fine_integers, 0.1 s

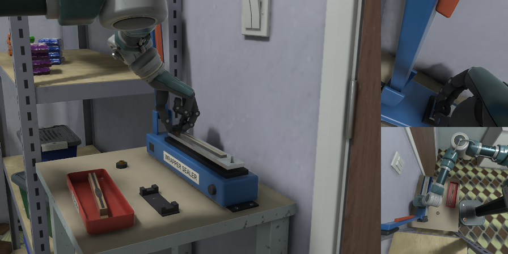R 633 33 90, 0 1 -100, 98 -21 0, 15, tips 14 33 123, 24 61 125, 5 66 124, -10 43 56, -22 42 51. Base. Camera 116 -815 350, 53 81 -26, 83 -55 -1
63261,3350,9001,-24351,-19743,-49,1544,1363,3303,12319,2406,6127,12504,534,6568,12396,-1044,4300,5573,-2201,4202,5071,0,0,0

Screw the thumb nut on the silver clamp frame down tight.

63232,3290,9060,-24384,-19706,14,209,1290,3300,12322,2373,6110,12516,534,6659,12395,-1066,4332,5555,-2157,4186,5092,2,-10,-4
